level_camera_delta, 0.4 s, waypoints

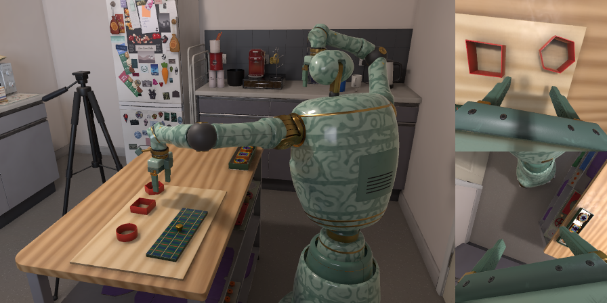R 394 301 1624, 0 100 -1, -89 0 -46, 110. L -268 623 1266, -3 100 3, 37 -2 93, 79. Base. Camera 695, -1 36 93, 100 2 0

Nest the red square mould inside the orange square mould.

R500500500 L437507414496491497500
